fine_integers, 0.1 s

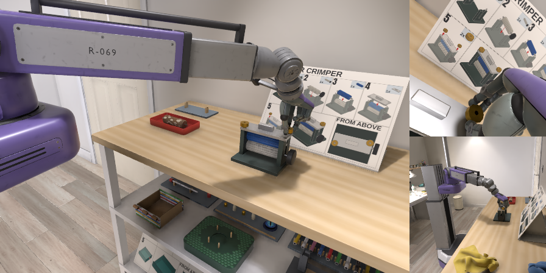R 612 -413 121, -1 1 -100, 97 -24 -1, 19, tips 14 30 121, 25 64 123, 6 65 122, -8 30 73, -16 31 64. Base. Camera -155 -558 421, 79 45 -41, 50 -87 1
61237,-41304,12101,-24653,-19260,1,1911,1384,3030,12141,2477,6396,12309,561,6485,12207,-843,3003,7342,-1647,3087,6403,0,0,0

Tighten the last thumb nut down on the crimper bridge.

61251,-41245,12124,-28690,-12622,124,403,1785,5060,11366,2231,5143,12011,539,5533,11840,-843,2903,6942,-1547,2987,6003,11,-7,-3
